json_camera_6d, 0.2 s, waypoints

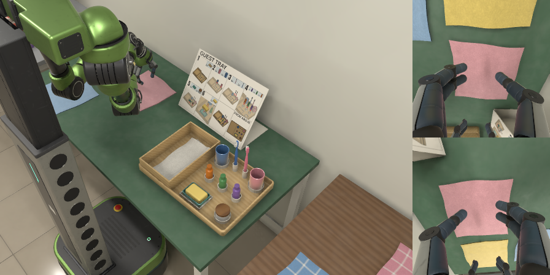R -286 -285 1888, -1 69 72, -76 47 -45, 51, tips 0 -34 145, 12 34 146, -12 34 146. L -398 -377 1976, 0 70 72, 76 -47 45, 50, tips 0 34 145, 12 -33 147, -12 -34 147. Base. Camera 1312, 0 -69 -72
{"right": {"position": [-0.286, -0.285, 1.888], "rotation": [0.653, 0.551, -0.520, -0.757, 0.470, -0.454], "gripper": 0.051, "thumb": [0.000, -0.034, 0.145], "index": [0.012, 0.034, 0.146], "middle": [-0.012, 0.034, 0.146]}, "left": {"position": [-0.398, -0.377, 1.976], "rotation": [-0.651, -0.545, 0.529, 0.759, -0.467, 0.453], "gripper": 0.050, "thumb": [0.000, 0.034, 0.145], "index": [0.012, -0.033, 0.147], "middle": [-0.012, -0.034, 0.147]}, "base": [0.000, 0.000, 0.000]}

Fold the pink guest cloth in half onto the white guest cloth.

{"right": {"position": [-0.286, -0.275, 1.898], "rotation": [0.651, 0.548, -0.525, -0.759, 0.469, -0.451], "gripper": 0.050, "thumb": [0.000, -0.035, 0.145], "index": [0.012, 0.035, 0.146], "middle": [-0.012, 0.035, 0.146]}, "left": {"position": [-0.398, -0.367, 1.987], "rotation": [-0.649, -0.548, 0.528, 0.761, -0.466, 0.452], "gripper": 0.050, "thumb": [0.000, 0.035, 0.146], "index": [0.012, -0.033, 0.147], "middle": [-0.012, -0.033, 0.147]}, "base": [0.000, 0.000, 0.000]}
